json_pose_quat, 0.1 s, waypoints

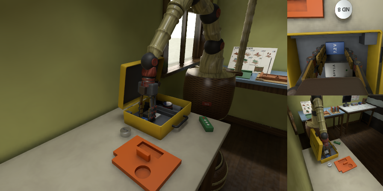R 616 -304 52, 16 -2 -99, -32 -95 -3, 55. Base. Camera 1261 -68 454, -86 -33 -38, -35 94 -2
{"arm": {"position": [0.616, -0.304, 0.052], "rotation": [0.001, -0.983, 0.165, -0.079], "gripper": 0.055}, "base": [0.000, 0.000, 0.000]}

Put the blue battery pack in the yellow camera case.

{"arm": {"position": [0.615, -0.304, 0.052], "rotation": [0.000, -0.983, 0.165, -0.081], "gripper": 0.065}}
